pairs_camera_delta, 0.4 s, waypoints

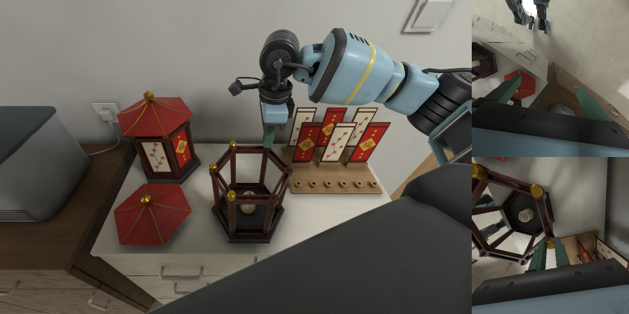R 82 -44 533, 0 69 72, 1 -72 69, 17. L -299 109 181, 0 70 71, -92 28 -27, 110. Base. Head -23 46. Camera 578, 0 -70 -72

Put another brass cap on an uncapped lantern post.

R: position x=+0 y=+6 z=+7 grip=-17 | L: position x=+0 y=+0 z=+0 | base forward=+0 left=+0 turn_left=+0.0 | head pan=+0.1 tilt=+0.0
